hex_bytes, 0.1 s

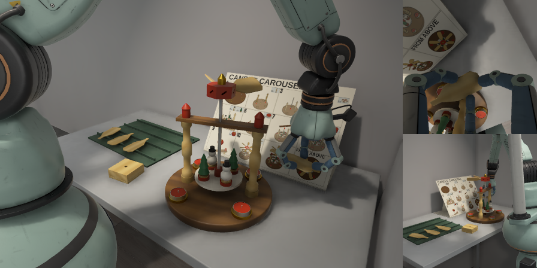R 241 300 508, 5 100 8, -27 10 -96, 42, tips 0 -32 133, 21 12 129, -26 16 132. Base. Camera 399, 0 40 92, 100 -1 0

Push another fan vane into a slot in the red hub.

7BD7EB6C48B382777ECFA800800800800800800800800800800800800
